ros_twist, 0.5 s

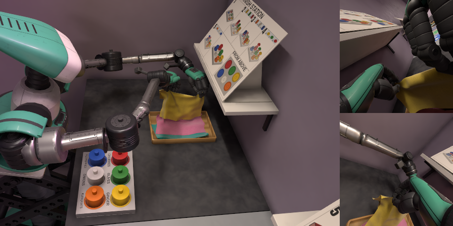R 562 252 950, 15 25 -96, 51 81 29, 0, tips 15 44 122, 20 57 125, 4 55 124, -13 53 121, -28 54 110. L 718 246 925, 29 -46 -84, -43 72 -54, 0, tips 14 -45 122, 21 -56 126, 4 -56 124, -13 -52 122, -27 -54 109. Base. Camera 390 -809 1694, 14 76 -64, 99 -10 10

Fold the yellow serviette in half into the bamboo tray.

right_twist: {linear: {x: 0.001, y: 0.006, z: 0.003}, angular: {x: 0.00, y: -0.01, z: 0.00}}
right_gripper: {position: 0.000}
right_thumb: {thumb_x: 0.000, thumb_y: 0.000, thumb_z: 0.000}
right_index: {index_x: 0.000, index_y: 0.000, index_z: 0.000}
right_middle: {middle_x: 0.000, middle_y: 0.000, middle_z: 0.000}
right_ring: {ring_x: 0.000, ring_y: 0.000, ring_z: 0.000}
right_little: {little_x: 0.000, little_y: 0.000, little_z: 0.000}
left_twist: {linear: {x: 0.000, y: 0.002, z: 0.001}, angular: {x: 0.00, y: 0.00, z: 0.00}}
left_gripper: {position: 0.000}
left_thumb: {thumb_x: 0.000, thumb_y: 0.000, thumb_z: 0.000}
left_index: {index_x: 0.000, index_y: 0.000, index_z: 0.000}
left_middle: {middle_x: 0.000, middle_y: 0.000, middle_z: 0.000}
left_ring: {ring_x: 0.000, ring_y: 0.000, ring_z: 0.000}
left_little: {little_x: 0.000, little_y: 0.000, little_z: 0.000}
cmd_vel: {linear: {x: 0.000, y: 0.000}, angular: {z: 0.000}}
